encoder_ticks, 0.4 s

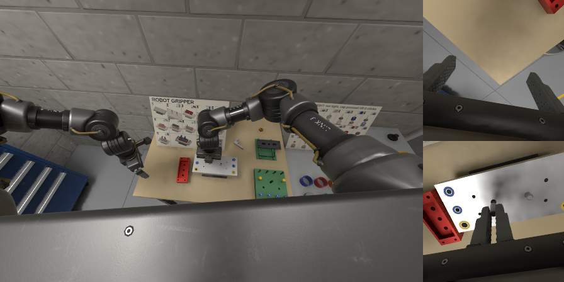R joints 74 -1 -113 90 -68 -17 10, 407 -13 104, 0 0 -100, -16 -99 0, 8. L joints 86 44 -126 120 -57 -20 -84, 384 306 152, 0 0 -100, -91 -43 0, 110. Torso joints 914. Base. Camera 118 -5 794, 51 -3 -86, -6 -100 0
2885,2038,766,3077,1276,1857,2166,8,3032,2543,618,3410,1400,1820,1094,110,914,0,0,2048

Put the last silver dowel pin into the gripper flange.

2872,2037,758,3059,1287,1852,2151,0,3032,2543,618,3410,1400,1820,1094,110,914,0,0,2048
